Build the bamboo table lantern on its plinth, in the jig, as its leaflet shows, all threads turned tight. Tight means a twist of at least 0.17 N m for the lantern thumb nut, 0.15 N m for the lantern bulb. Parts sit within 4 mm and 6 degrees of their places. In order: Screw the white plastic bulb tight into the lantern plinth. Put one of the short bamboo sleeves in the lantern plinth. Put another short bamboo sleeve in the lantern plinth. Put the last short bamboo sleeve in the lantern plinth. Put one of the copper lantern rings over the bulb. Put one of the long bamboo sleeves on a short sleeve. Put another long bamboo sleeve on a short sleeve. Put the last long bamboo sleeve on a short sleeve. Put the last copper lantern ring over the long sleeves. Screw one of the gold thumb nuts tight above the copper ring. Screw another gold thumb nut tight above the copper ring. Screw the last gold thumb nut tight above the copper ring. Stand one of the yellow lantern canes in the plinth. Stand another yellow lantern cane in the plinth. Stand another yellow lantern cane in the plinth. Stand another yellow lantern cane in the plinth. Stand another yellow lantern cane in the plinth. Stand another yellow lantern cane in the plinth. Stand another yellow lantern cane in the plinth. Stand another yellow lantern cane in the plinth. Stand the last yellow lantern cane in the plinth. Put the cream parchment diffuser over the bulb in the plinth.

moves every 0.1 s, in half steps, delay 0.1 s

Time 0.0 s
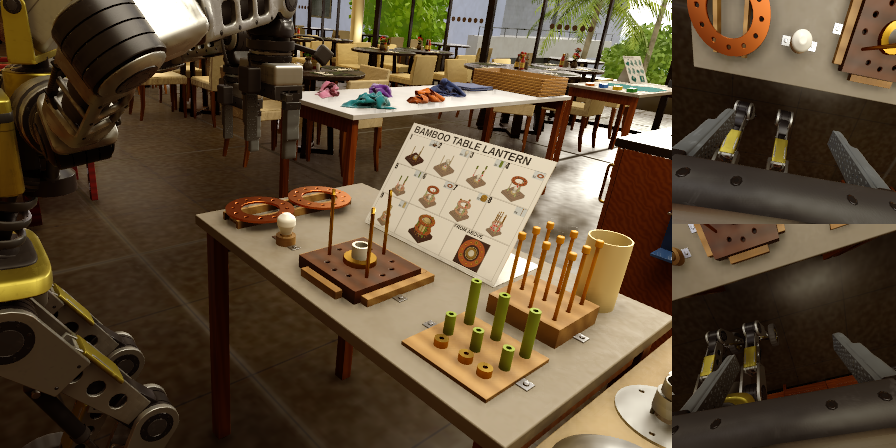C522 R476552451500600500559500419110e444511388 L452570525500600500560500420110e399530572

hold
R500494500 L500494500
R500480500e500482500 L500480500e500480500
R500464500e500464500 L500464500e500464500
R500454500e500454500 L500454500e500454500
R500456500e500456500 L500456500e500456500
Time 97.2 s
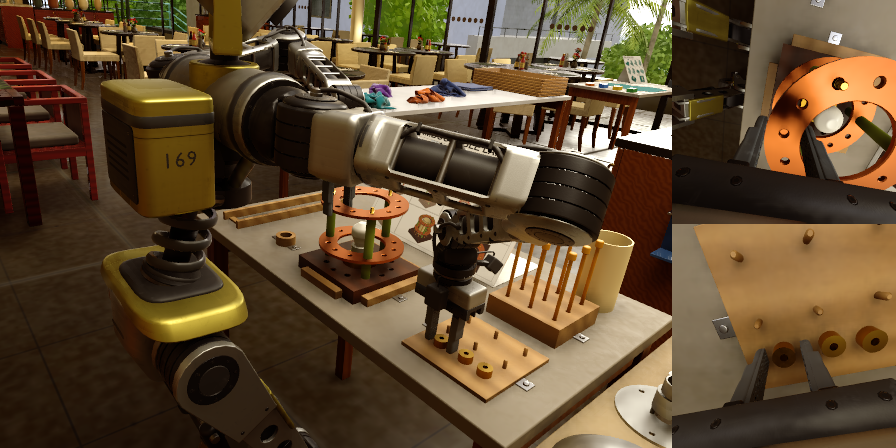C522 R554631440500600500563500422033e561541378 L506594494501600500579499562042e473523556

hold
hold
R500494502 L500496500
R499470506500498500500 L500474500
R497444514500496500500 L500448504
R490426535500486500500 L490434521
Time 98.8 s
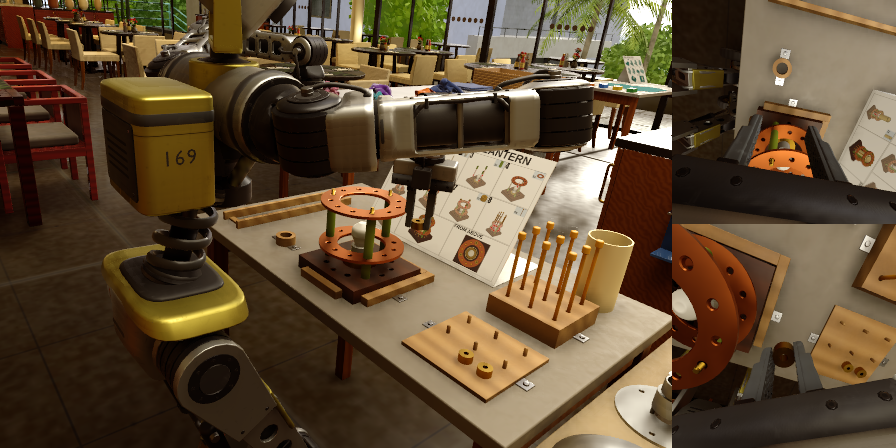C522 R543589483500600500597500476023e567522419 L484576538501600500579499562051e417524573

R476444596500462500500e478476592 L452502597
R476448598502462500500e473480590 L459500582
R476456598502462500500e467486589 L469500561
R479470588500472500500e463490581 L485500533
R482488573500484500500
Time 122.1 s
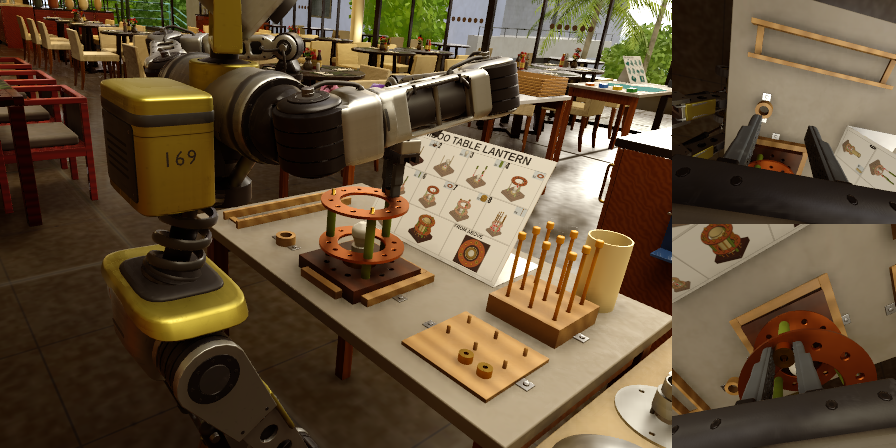C522 R535590517500600500534500406023e557522449 L473576560501600500578499562051e402529569

R498500500500618500500
R498500500500618500500
R498500500500616500500e494482501
R498500500500616500500
R498500500500616500500
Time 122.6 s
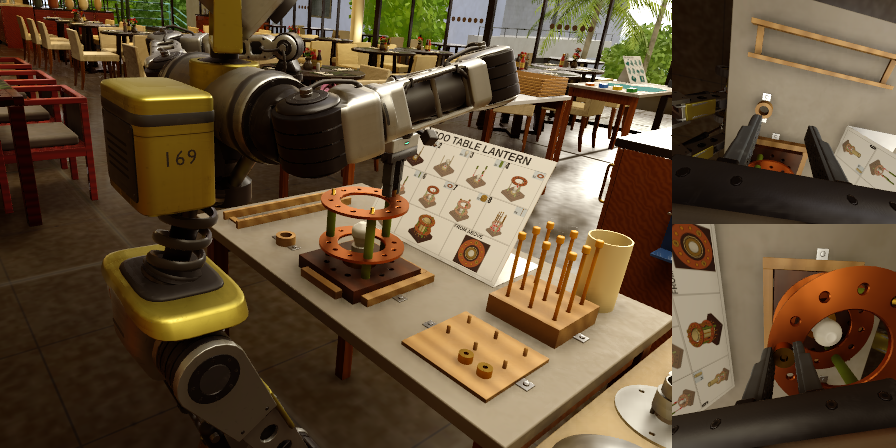C522 R535590517500600500433500425023e556519450 L473576560501600500578499562051e402529569

R498500500500616500500
R498500500500616500500e489480505
R498500500500616500500
R498502500500618500500
R500502500500618500500
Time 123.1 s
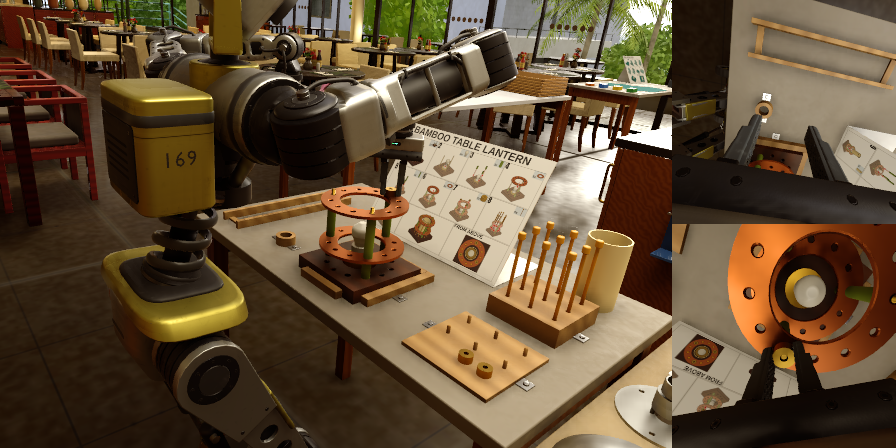C522 R535590517500600500406500533023e553513451 L473576560501600500578499562051e402529569

R500502500500616500500e487478507
R500502500500616500500
R500502500500616500500
R500502500500616500500
R500502500500616500500
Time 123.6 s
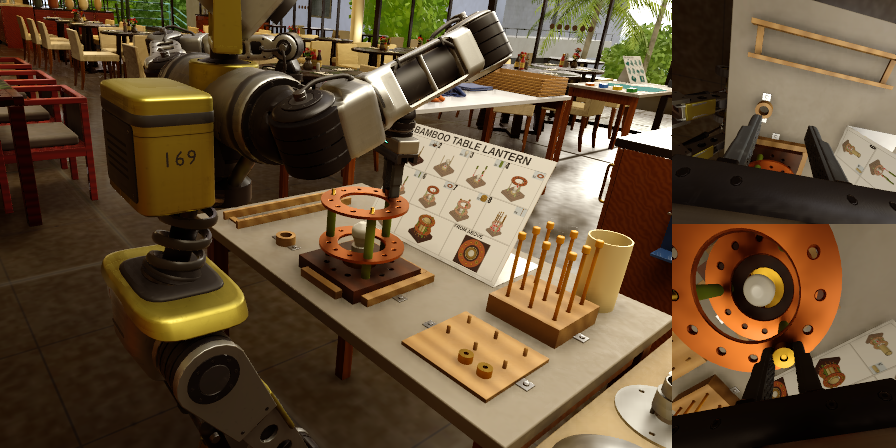C522 R535590517500600500485500599023e550507452 L473576560501600500578499562051e402529570

R500502500500618500500e477472508
R500502500500618500500
R500502500500616500500
R500502500500608500510
R500502500500568500500
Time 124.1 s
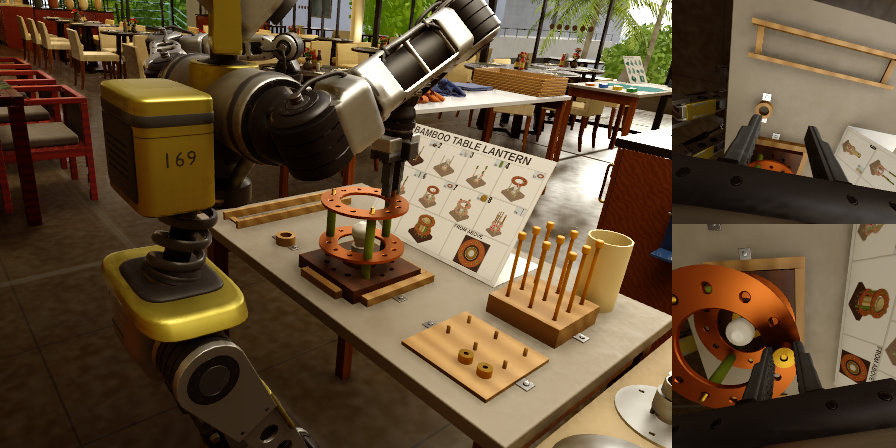C522 R535590517500600500580500561023e544501454 L473576560501600500578499562051e402529569

R500500500500526500500
hold
hold
hold
R500500500500448500500
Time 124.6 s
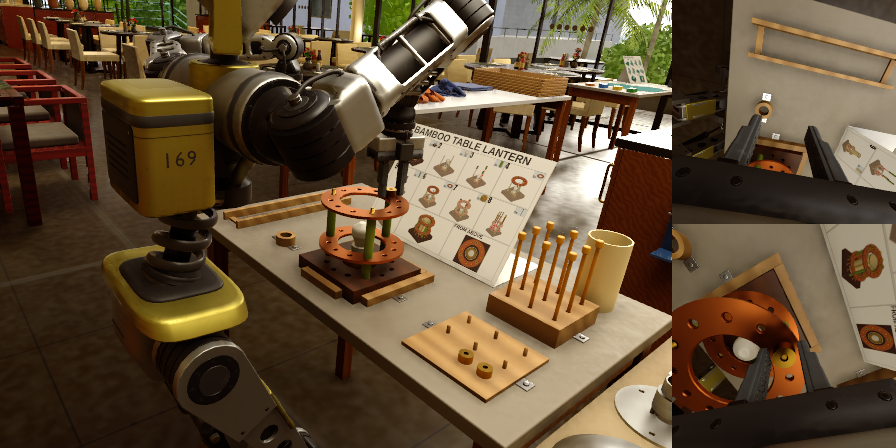C522 R535591517500600500590500543033e543500455 L473576560501600500578499562051e402529570

R500500500500398500500
R500500500500380500500
R502500500500380500500
R500500500500380500500
R500500500500378500500
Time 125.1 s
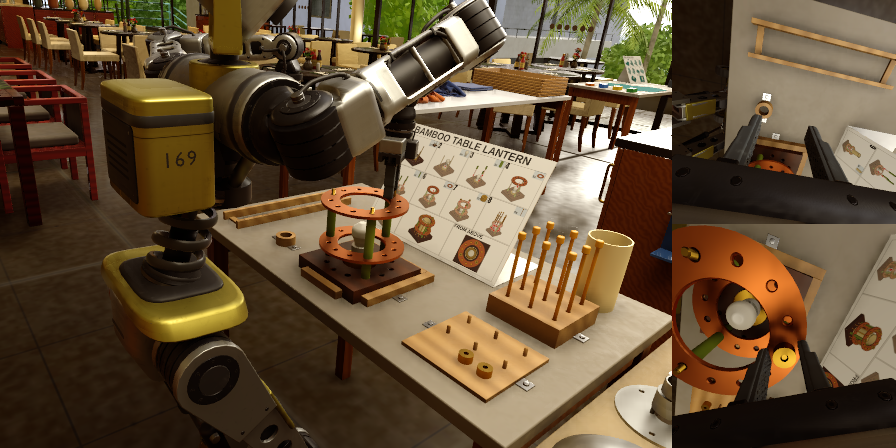C522 R535590517500600500510500600033e549507452 L473576560501600500578499562051e402529569

R500500500500378500500
R500500500500378500500
R500500500500378500500e510518497
R500500500500380500500
R500500500500380500500
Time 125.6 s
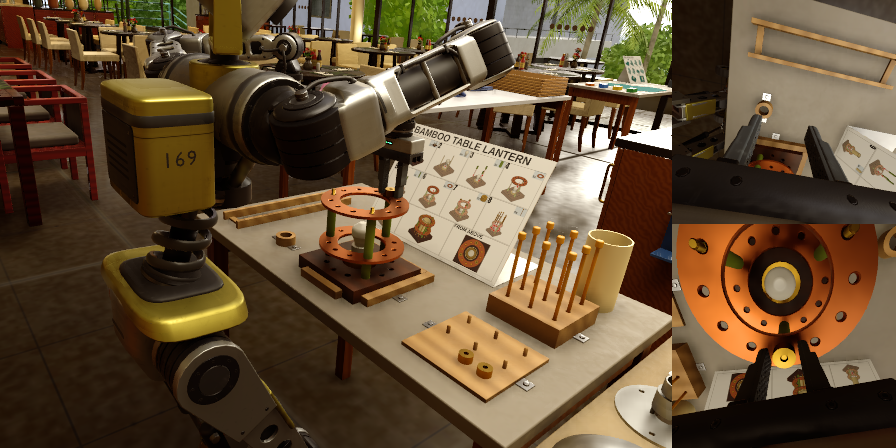C522 R535590517500600500414500552033e553513451 L473576560501600500578499562051e402529569

R500502500500378500500
R500502500500378500500
R500500500500378500500e509516495
R500500500500378500500
R500500500500378500500
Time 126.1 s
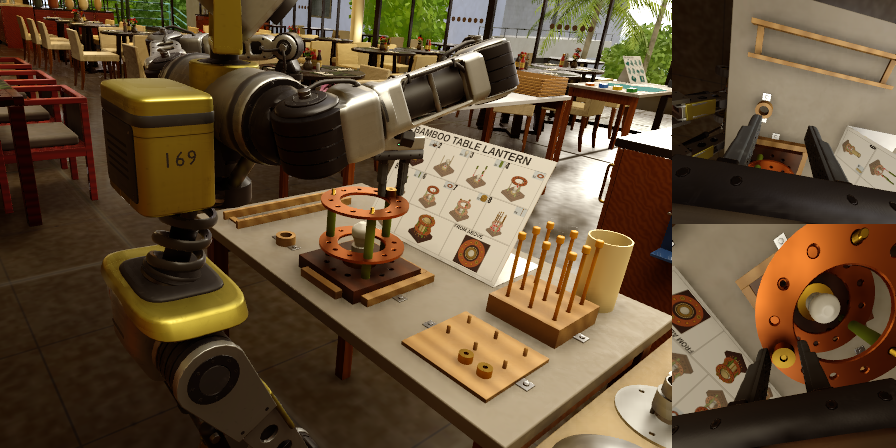C522 R535590517501600500417500445033e556518450 L473576560501600500578499562051e402529569

R500500500500380502500
R500500500500388500484e504510498
R500500500500428500500
R500500500500472500500
hold
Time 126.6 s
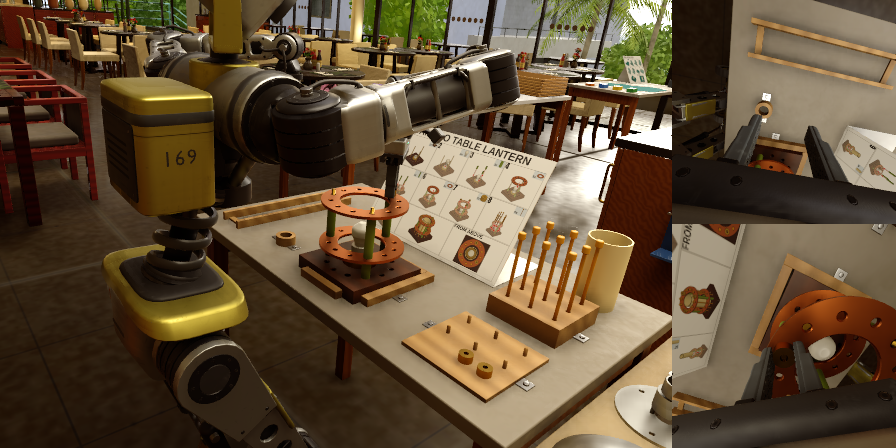C522 R535590517500600500478500402023e557521450 L473576560501600500578499562051e402529570

hold
R500500500500502500493
R500500500500500500504
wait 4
R500500500500550500500
R500500500500600500500
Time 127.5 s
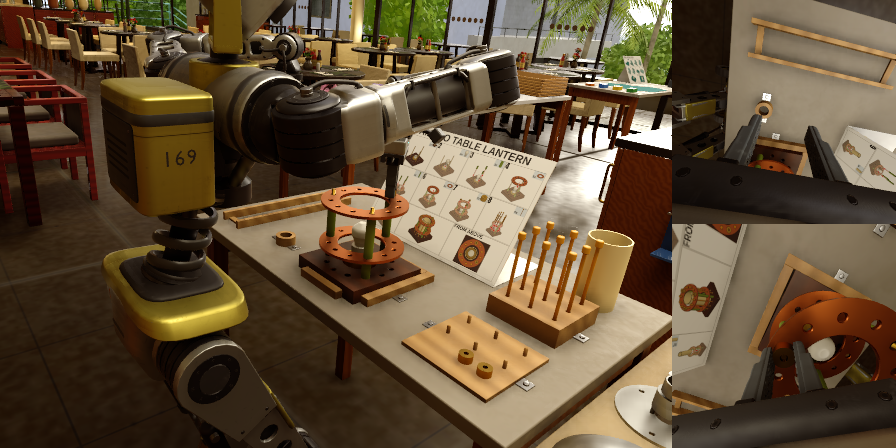C522 R535590517500600500475500403023e557520450 L473576560501600500578499562051e402529570

R500500500500620500500
R500500500500620500500e492480503
R500500500500622500500
R500500500500622500500
R500500500500620500500
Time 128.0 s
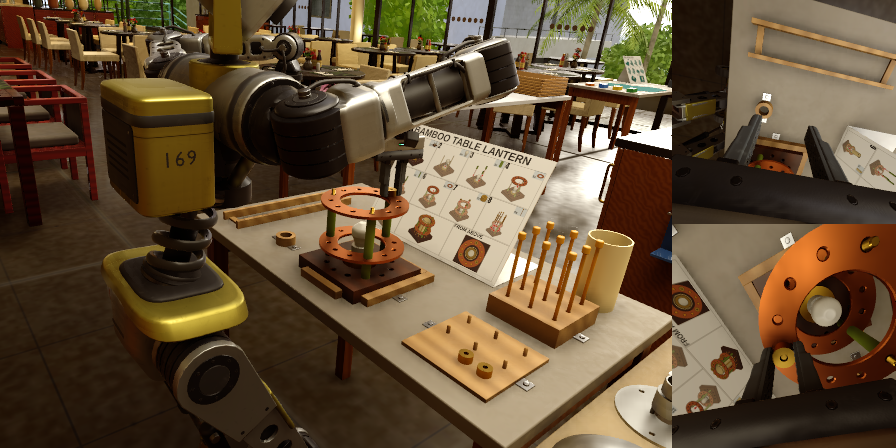C522 R535591517500600500405500468023e555517450 L473576560501600500578499562051e402529569

R500500500500620500500e489478505
R500500500500622500500
R500500500500622500500
R500500500500622500500
R500500500500622500500e485474505
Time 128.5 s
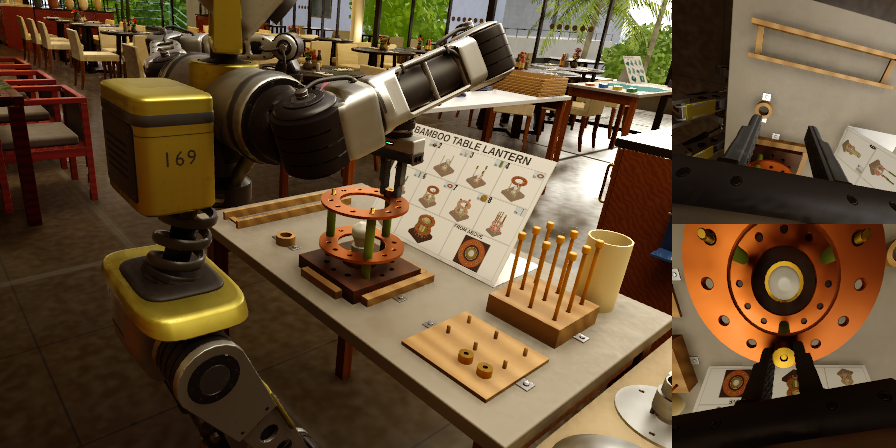C522 R535591517500600500438500578023e552511451 L473576560501600500578499562051e402529570

R500500500500622500500
R500500500500622500490
R500500500500622500500
R500500500500622500494
R500500500500624500500
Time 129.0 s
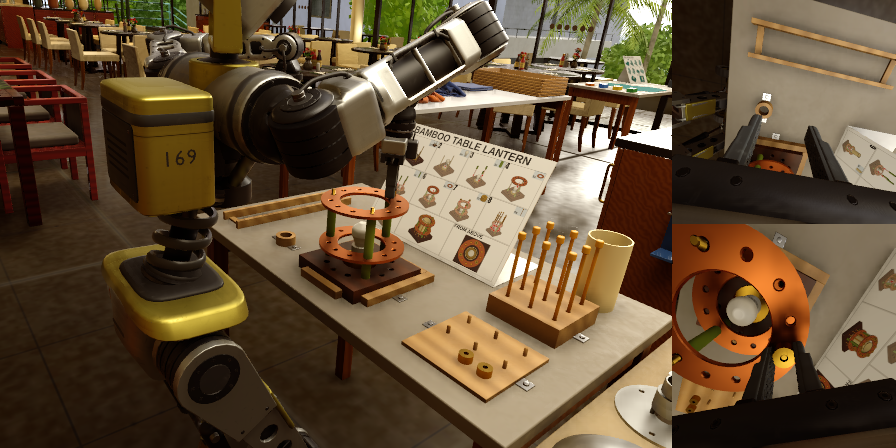C522 R535591517500600500532500595023e549505453 L473576560501600500578499562051e402529569

R500500500500616500493e473472509
R500500500500574500500
hold
R500500500500506500500
hold
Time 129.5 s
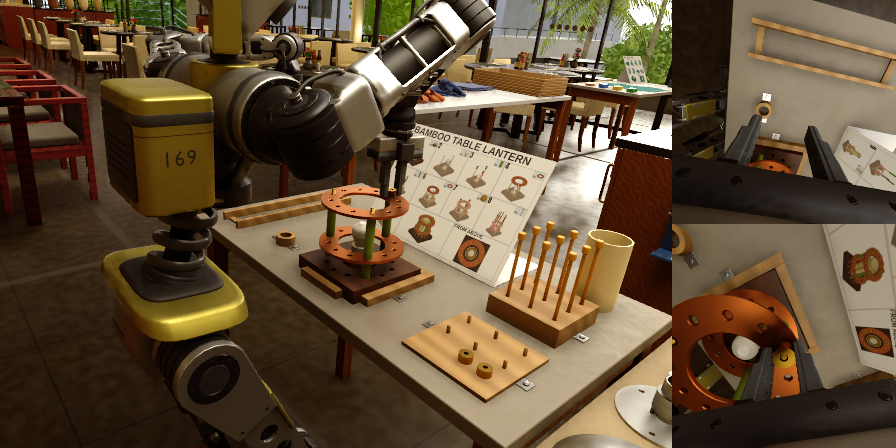C522 R535591517500600500589500545024e544500454 L473576560501600500578499562051e402529570

hold
hold
R500500500500500500510
R500500500500500500509
hold
hold
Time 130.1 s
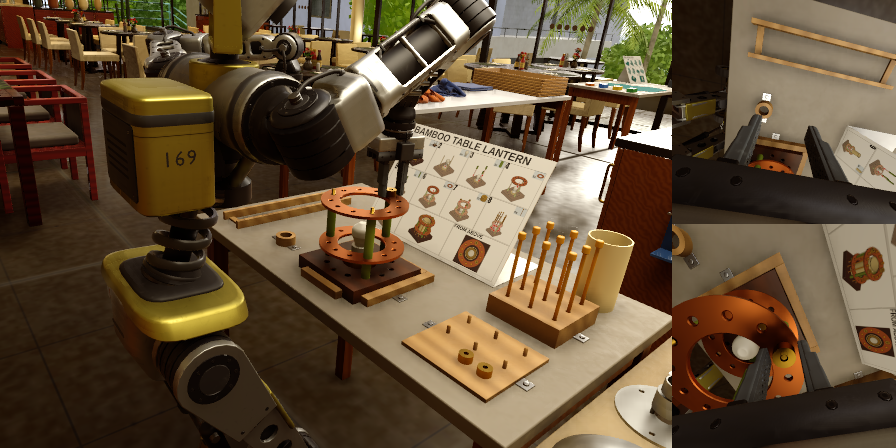C522 R535591517500600500589500545033e544500454 L473576560501600500578499562051e402529569

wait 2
R500500500500452500500
R500500500500406500500
R500500500500386500500
R500500500500384500500
R500500500500384500500
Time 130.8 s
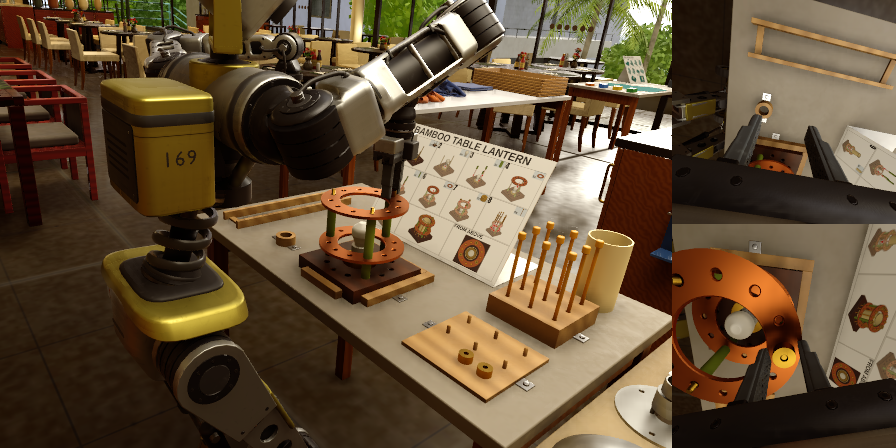C522 R535591517500600500543500590033e547504453 L473576560501600500578499562051e402529569

R500500500500384500500
R500500500500384500500
R500500500500384500500
R500500500500384500500e510518497
R500500500500384500500
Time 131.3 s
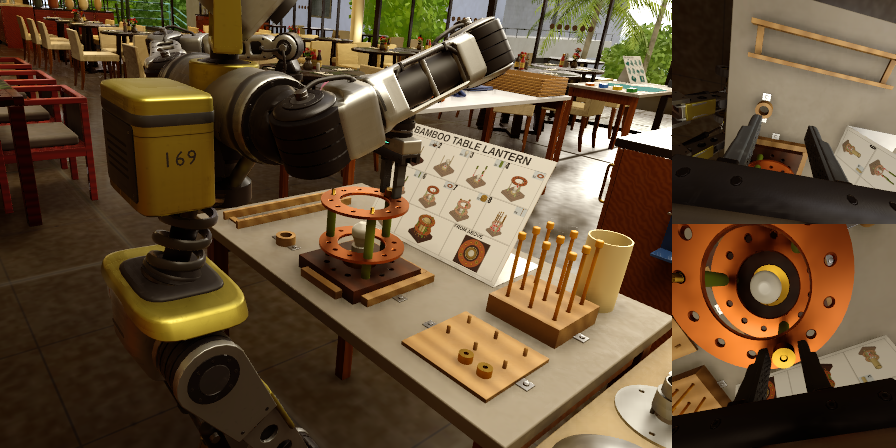C522 R535591517500600500433500574033e553512451 L473576560501600500578499562051e402529569

R500500502500384500500
R500502500500384500500
R500500500500384500500
R500500500500384500500
R500500500500384500500e507512495
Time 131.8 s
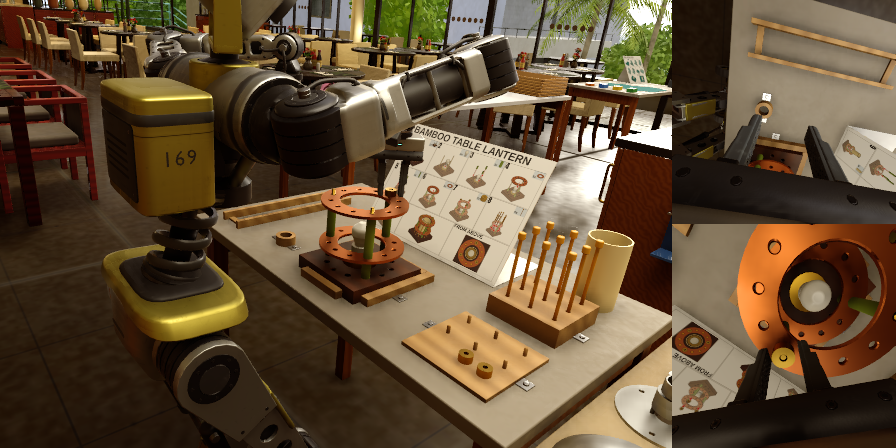C522 R535590517500600500401500487033e555516450 L473576560501600500578499562051e402529570

R500502500500384500500
R500500500500384500500
R500500500500384500500
R500500500500384500500
R500500500500384500500e502508500
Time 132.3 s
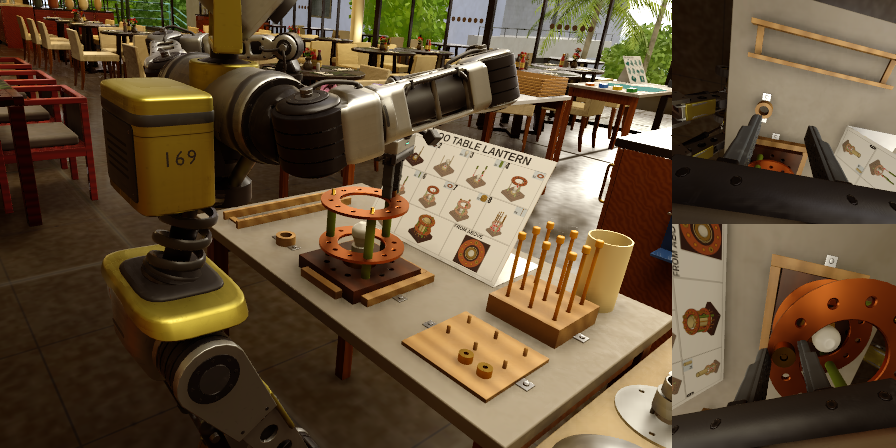C522 R535591517500600500475500403033e557521450 L473576560501600500578499562051e402529570

R500500500500384500500
R500500500500384500500
R500500500500384500500
R500500500500384500500
R500500500498384500500
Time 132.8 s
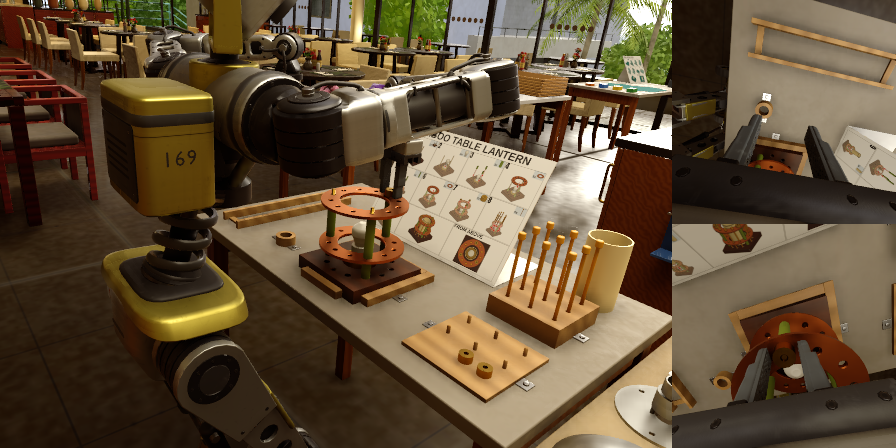C522 R535591517500600500573500431033e558525449 L473576560501600500578499562051e402529569

R500500500500384500500
R500502500500384500500e500504502
R500500500500392500484
R500500502500432500500
R500500500500474500500
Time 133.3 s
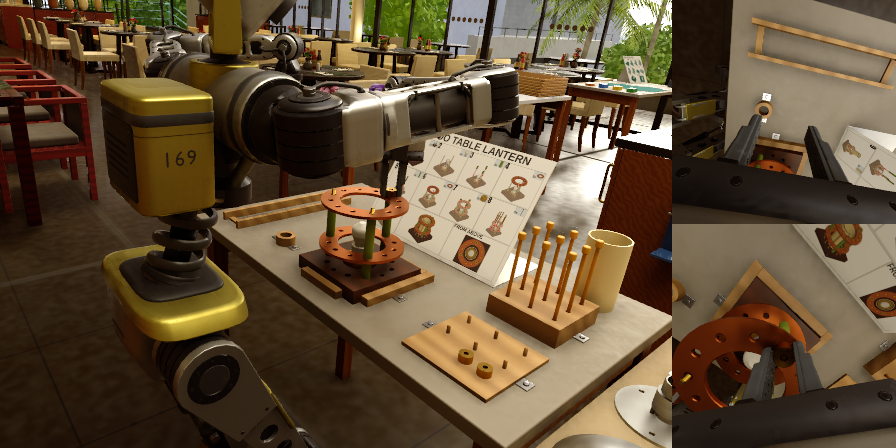C522 R535591517500600500599500517023e558526449 L473576560501600500578499562051e402529569

hold
R500500500500500500493
R500500500500500500504
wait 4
R500500500500546500500
R500500500500594500500
R500500500500616500500
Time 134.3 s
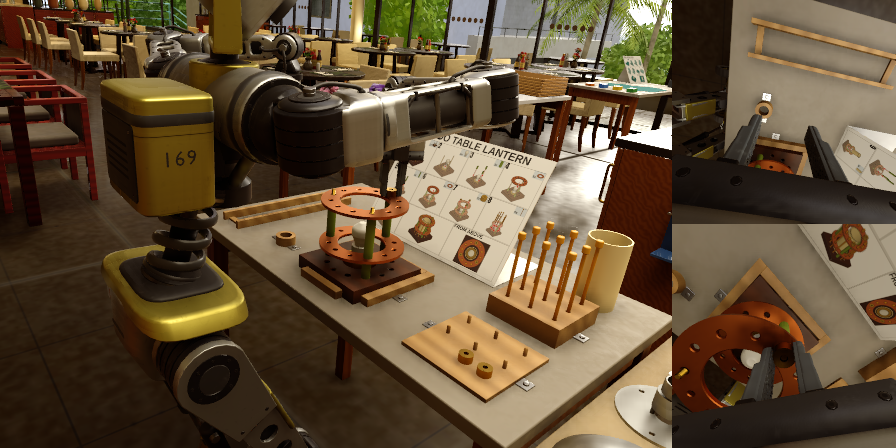C522 R535591517500600500600500497024e558526449 L473576560501600500578499562051e402529569

R498500500500618500490
R498500500500618500490e498486498
R498500500500618500500
R498500500500618500500
R500500500500620500490
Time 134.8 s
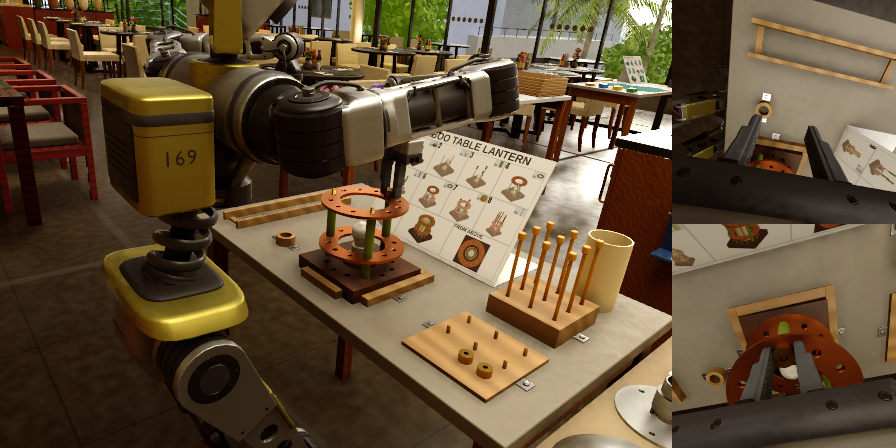C522 R535591517500600500555500416025e557524449 L473576560501600500578499562051e402529570

R500500500500618500490e496484500
R500500500500618500500
R500500500500618500500
R502500500500618500490
R500500498500618500500e494480501
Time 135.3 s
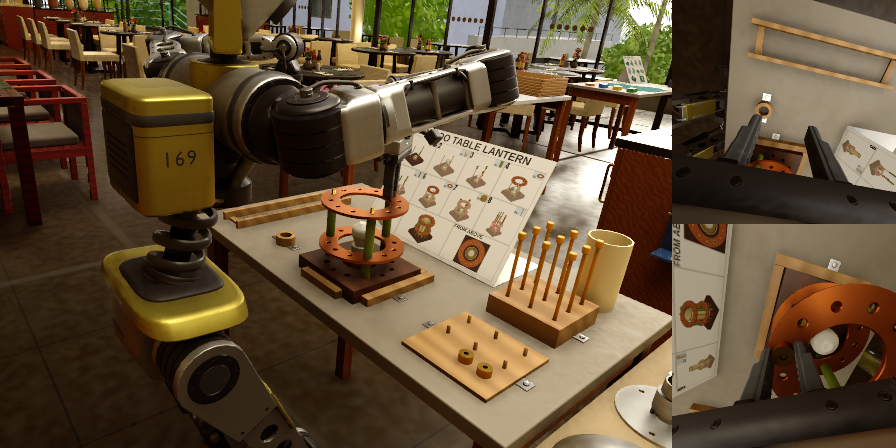C522 R534591517500600500443500418024e556520450 L473576560501600500578499562051e402529570

R500500498500618500500
R500500500500618500500
R498500500500618500490
R498500500500618500500
R498500500500618500500e490478503
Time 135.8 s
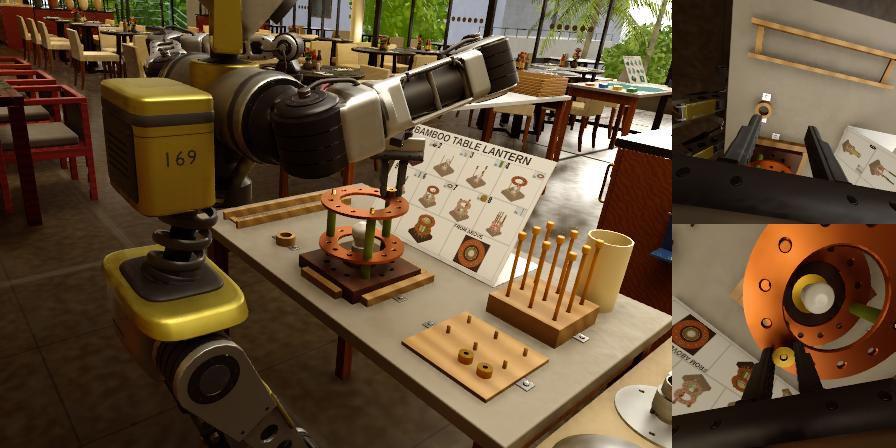C522 R535591517500600500401500511024e555515450 L473576560501600500578499562051e402529570

R498500500500620500500
R498500502500620500500
R498500500500618500500
R498500502500616500500
R500500502500618500500e481472508 L500500500
